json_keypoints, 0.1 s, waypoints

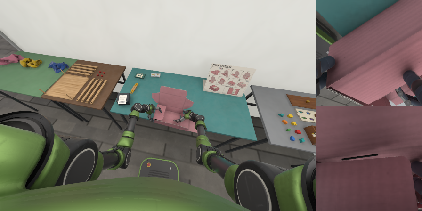R 583 -108 823, 11 80 -59, -99 16 4, 106, tips 0 -62 146, 12 61 147, -12 62 147. L 527 83 882, 1 -44 -90, 72 -62 31, 91, tips 0 54 146, 12 -52 147, -12 -56 146. Base. Camera 98 9 1748, 53 7 -85, 14 -99 0
{"right": {"points": [570.1, -203.9, 894.1, 645.5, -118.7, 820.6, 521.4, -98.0, 825.1], "thumb": [0.0, -61.9, 145.7], "index": [11.5, 60.5, 146.7], "middle": [-11.5, 61.5, 146.7]}, "left": {"points": [526.1, 136.0, 989.6, 567.4, 49.0, 899.0, 487.2, 117.6, 864.6], "thumb": [0.0, 53.9, 146.2], "index": [11.5, -52.2, 146.9], "middle": [-11.5, -56.0, 146.5]}, "base": [0.0, 0.0, 0.000]}

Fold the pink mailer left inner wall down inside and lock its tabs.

{"right": {"points": [562.2, -199.3, 885.5, 639.3, -114.6, 812.0, 512.2, -97.2, 810.7], "thumb": [0.0, -61.7, 146.0], "index": [11.5, 67.6, 145.7], "middle": [-11.5, 61.4, 146.6]}, "left": {"points": [525.3, 116.6, 986.8, 554.0, 52.9, 880.1, 493.6, 112.7, 863.3], "thumb": [0.0, 41.4, 146.1], "index": [11.5, -40.6, 146.8], "middle": [-11.5, -40.9, 146.7]}, "base": [0.4, 0.0, 0.000]}
